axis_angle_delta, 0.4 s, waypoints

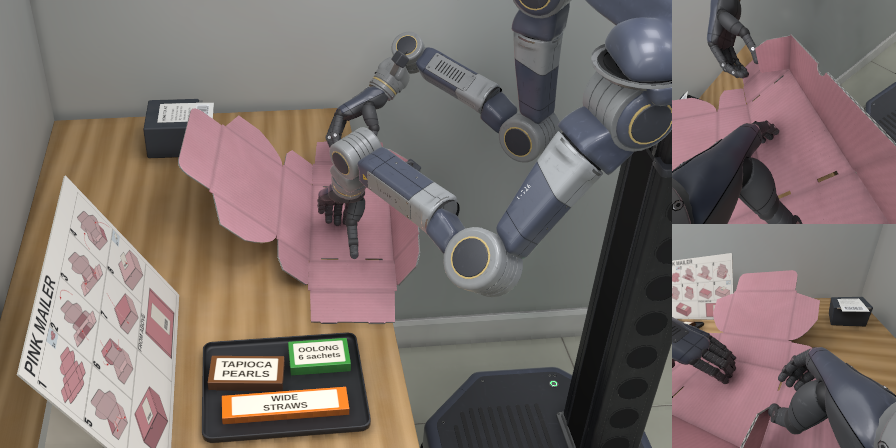R 401 -275 69, 6 66 -75, 100 -9 0, 34, tips 16 23 124, 21 72 125, 4 72 125, -12 72 122, -27 74 109. L 435 -52 25, 7 23 -97, -4 97 23, 96, tips 15 26 115, 21 -120 115, 4 -119 117, -12 -121 113, -28 -117 92. Base. Camera 590 1272 1080, -8 -79 -61, -100 9 1

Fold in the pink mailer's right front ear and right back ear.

right position: 4.6 -7.1 -1.1; rotation: 1.00 -0.05 -0.08 3.6; gripper: 3.5; thumb: -0.1 -0.1 0.0; index: 0.0 0.0 0.0; middle: 0.0 -0.1 0.0; ring: 0.0 0.0 0.0; little: 0.0 0.1 0.0
left position: -0.2 0.5 -1.2; rotation: 0.97 0.23 0.07 4.0; thumb: 0.0 0.0 0.0; index: 0.0 0.0 0.0; middle: -0.1 0.0 0.2; ring: 0.0 0.0 -0.1; little: -0.1 0.0 0.0
base: 0.0 0.0 0.0
